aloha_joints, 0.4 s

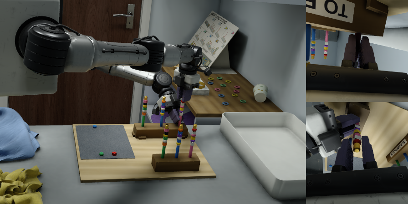R joints 80 -19 -101 22 93 -78 -157, 641 100 181, 0 0 -100, 30 -95 0, 19. L joints 50 24 -62 54 110 -54 -80, 638 112 78, 13 -80 -59, 99 17 0, 9. Torso joints 408. Base. Camera -179 -1295 831, 41 82 -39, 91 -40 11
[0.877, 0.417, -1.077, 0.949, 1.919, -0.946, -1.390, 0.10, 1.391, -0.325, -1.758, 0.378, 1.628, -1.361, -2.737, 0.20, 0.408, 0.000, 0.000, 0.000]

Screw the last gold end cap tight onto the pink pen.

[0.877, 0.416, -1.077, 0.948, 1.919, -0.945, -1.390, 0.01, 1.392, -0.320, -1.760, 0.393, 1.624, -1.357, -2.730, 0.08, 0.408, 0.000, 0.000, 0.000]
